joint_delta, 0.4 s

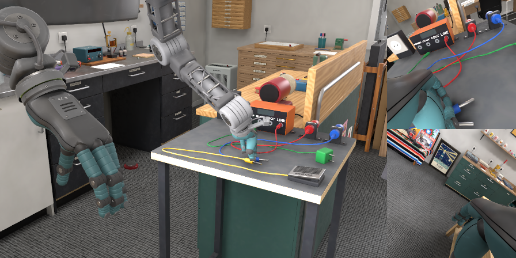R joints -6 88 -29 144 21 -57 76, 360 -287 247, 0 0 -100, 100 0 0, 96, tips 15 -12 123, 21 106 124, 4 106 125, -13 107 122. L joints -28 33 -11 104 -10 -88 140, 257 455 2, 18 8 -98, 37 -93 0, 0, tips 19 -42 100, 18 -60 109, 6 -43 74, -10 -40 66. Torso joints 602. Base. Camera 760 -609 508, -54 78 -33, 82 58 1

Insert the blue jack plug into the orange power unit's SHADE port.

R500505500501501502503500 L500497496494497502501501t503478492i507531477m500500495r500500495
